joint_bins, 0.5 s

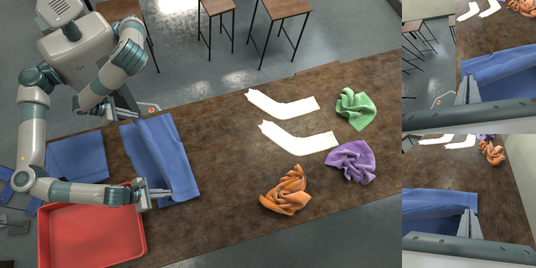R joints 83 33 -85 82 -80 54 -25, 757 -60 94, 23 60 -76, 93 -36 0, 3. L joints 125 -15 -112 122 -64 88 9, 363 20 137, 23 61 -76, 94 -35 0, 4. Torso joints 717. Base. Camera 1048 -39 1238, -34 21 -91, 60 80 -4

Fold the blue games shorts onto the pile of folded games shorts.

119 133 127 130 126 121 122 5 98 117 123 120 110 136 146 0 128 128 128 128
